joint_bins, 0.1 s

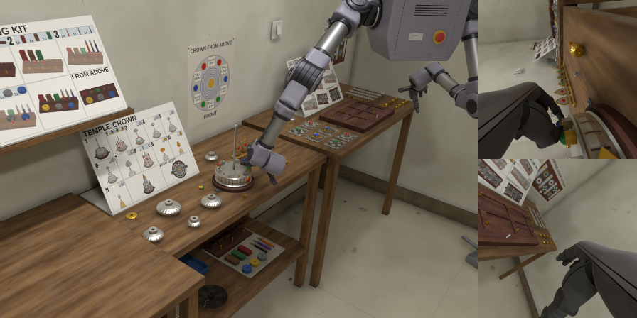R joints -34 8 138 149 63 -155, 308 -283 188, 12 -38 -92, 92 -30 25, 96, tips 15 -12 123, 26 105 124, 5 106 125, -16 106 122, -40 102 103. L joints -54 39 47 -147 -72 145, 12 588 76, 59 64 -49, -79 58 -20, 3, tips 16 -34 124, 21 -58 125, 5 -45 65, -12 -42 58, -28 -40 52. Torso joints 660. Base. Camera -1541 937 888, 87 -18 -45, -18 -98 5

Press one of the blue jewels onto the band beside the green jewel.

128 128 128 128 128 128 255 128 128 128 128 128 128 128 128 128 128 128 128 128 128 128 130 127 126 127 127 129 1 128 128 128 128 128 128 128 128 128 128 128 128 128 128 128 128 128 128 128
